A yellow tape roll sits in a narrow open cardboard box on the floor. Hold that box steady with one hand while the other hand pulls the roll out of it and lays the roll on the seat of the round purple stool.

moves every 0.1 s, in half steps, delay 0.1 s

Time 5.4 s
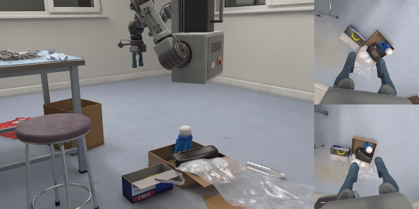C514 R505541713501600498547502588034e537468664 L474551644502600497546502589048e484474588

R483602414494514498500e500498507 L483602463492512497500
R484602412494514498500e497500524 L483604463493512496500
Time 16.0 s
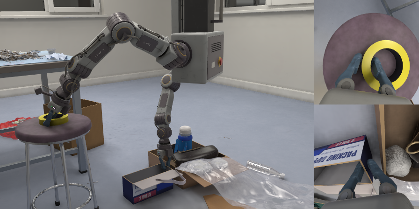C514 R507680624501597476582513556009e516575668 L393587538446584508511498599026e468500532

R500500500
hold
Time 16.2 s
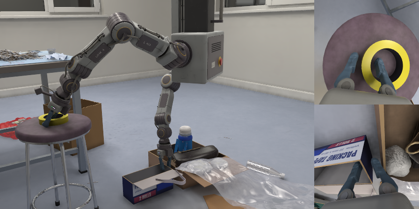C514 R506680624502597476582513556023e516575667 L393587538446584508511498599040e468500532

hold
R500490500 L503490499
R500474500 L507474500
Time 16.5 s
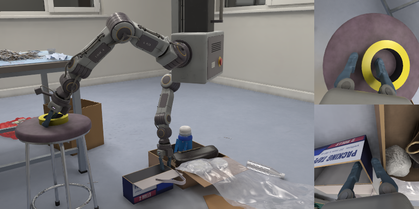C514 R507680624502597476582513556023e516575667 L393587538446584508511498599040e468500532

R500452500 L513450499
R501428503 L520430498
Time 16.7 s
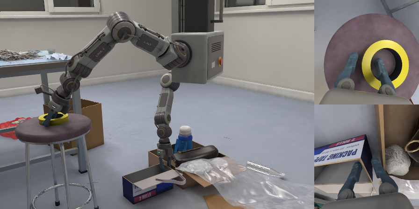C514 R507679624502597476582513556023e514574669 L394586538446584508511498599040e469499532

R506410506 L527412498e547432515
R512398510 L535400496e550416536
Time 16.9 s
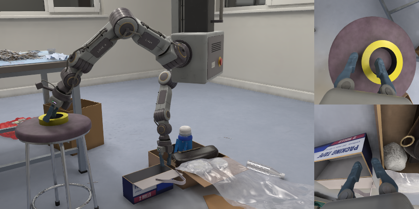C514 R507674624501597476582513556023e511571672 L395580538446584508512498599040e472495531

R515400510 L536400495e549416550
R517412511 L535412494e545428549
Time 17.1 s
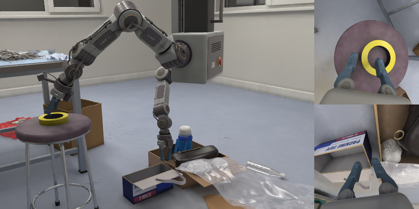C514 R507665625501597476582513556023e508565676 L398572538446584508512498599040e476488533

R512436507 L525436494e533452537
R507464504 L514462497e518474523
